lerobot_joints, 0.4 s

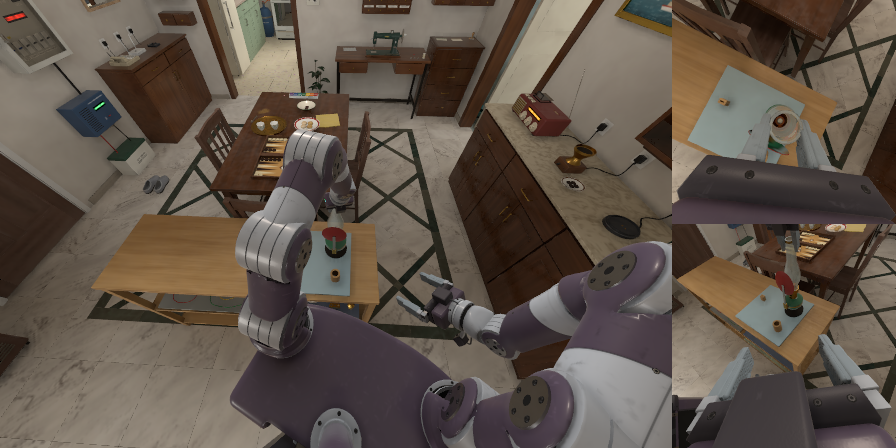R joints 14 4 51 129 -77 -56 -7, 310 -63 386, 34 75 -56, 92 -39 3, 94. L joints 6 25 35 89 -54 17 -96, 522 287 339, 32 27 -91, 64 -77 0, 37. Torso joints 940. Base. Camera 9 33 1007, 53 26 -81, 44 -90 0
{"right_j1.pos": 13.9, "right_j2.pos": 4.0, "right_j3.pos": 50.5, "right_j4.pos": 129.2, "right_j5.pos": -77.4, "right_j6.pos": -56.4, "right_j7.pos": -6.9, "right_grip.pos": 100, "left_j1.pos": 5.6, "left_j2.pos": 24.6, "left_j3.pos": 35.3, "left_j4.pos": 89.1, "left_j5.pos": -54.1, "left_j6.pos": 16.9, "left_j7.pos": -95.7, "left_grip.pos": 39, "t1.pos": 939.9, "forward.pos": 0.0, "left.pos": 0.0, "turn_left.pos": 0.0}

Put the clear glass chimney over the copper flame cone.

{"right_j1.pos": 13.6, "right_j2.pos": 4.2, "right_j3.pos": 50.4, "right_j4.pos": 129.0, "right_j5.pos": -77.2, "right_j6.pos": -56.4, "right_j7.pos": -6.7, "right_grip.pos": 100, "left_j1.pos": 5.7, "left_j2.pos": 25.6, "left_j3.pos": 38.1, "left_j4.pos": 86.5, "left_j5.pos": -57.2, "left_j6.pos": 16.3, "left_j7.pos": -92.5, "left_grip.pos": 29, "t1.pos": 939.8, "forward.pos": -0.1, "left.pos": -0.1, "turn_left.pos": 0.0}
